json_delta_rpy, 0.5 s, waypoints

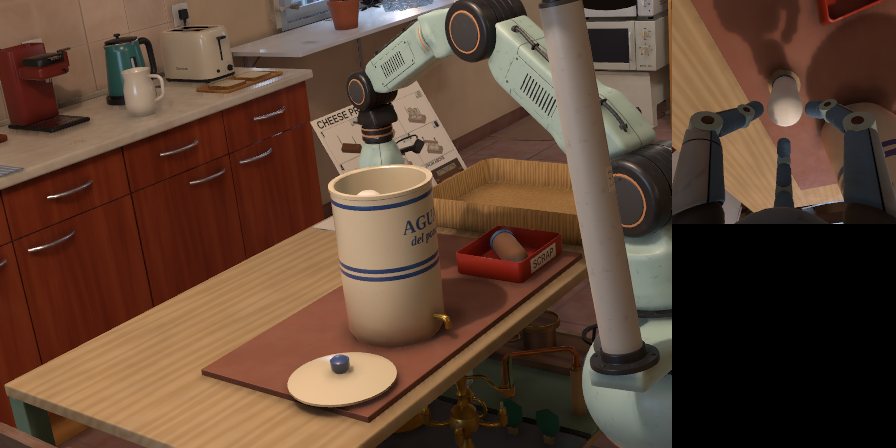R 590 -97 156, 0 0 -100, -71 71 0, 54, tips 0 -35 146, 31 18 146, -30 17 147. Base. Camera -758 1313 814, 69 -65 -32, -71 -69 -13

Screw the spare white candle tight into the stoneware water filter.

{"arm": {"position": {"x": 0.3, "y": 0.5, "z": -19.8}, "rotation": {"roll": 0.0, "pitch": -0.2, "yaw": 0.0}, "grip": 0.35, "thumb": {"thumb_x": 0.0, "thumb_y": 5.0, "thumb_z": 0.0}, "index": {"index_x": -4.0, "index_y": -2.0, "index_z": 0.0}, "middle": {"middle_x": 4.0, "middle_y": -2.0, "middle_z": 0.0}}, "base": {"forward": -0.5, "left": 0.0, "turn_left": 0.0}}
